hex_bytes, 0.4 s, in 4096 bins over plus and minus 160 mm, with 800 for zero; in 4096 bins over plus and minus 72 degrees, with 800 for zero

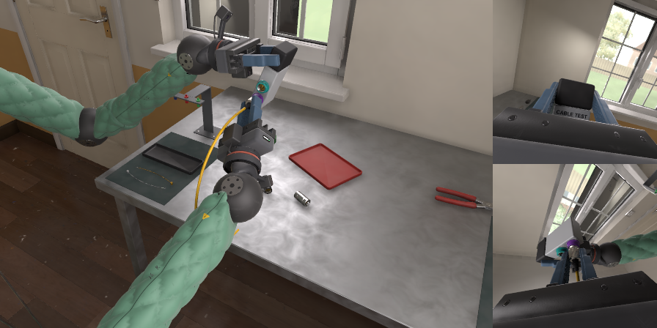R 10 375 702, 12 -36 92, -69 64 34, 20. L 69 288 748, 86 -18 -47, -49 -7 -87, 60. Camera 1578, 0 60 80, 100 0 0

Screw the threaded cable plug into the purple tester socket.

800800800800800800FFF8008008008008008008C3
